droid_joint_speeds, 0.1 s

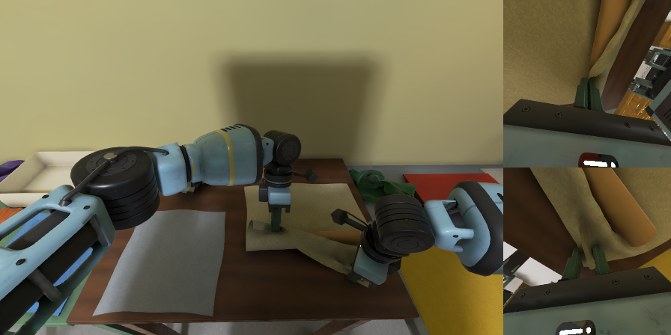R joints 112 57 -112 131 73 -73 19, 356 -240 833, 0 0 -100, 84 -55 0, 23. L joints 105 -5 -96 58 107 -93 -29, 454 -61 860, -43 1 -90, -90 2 43, 2. Torso joints 425. Base. Head 0 45. Camera 185 0 1337, 71 0 -70, 0 -100 0

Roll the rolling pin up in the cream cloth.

[0.00, -0.02, -0.01, 0.00, -0.01, -0.04, 0.02, 0.84, 0.00, 0.00, 0.00, 0.01, 0.00, 0.00, 0.00, 0.95, 0.000, 0.000, 0.000, 0.00, 0.00, 0.00]
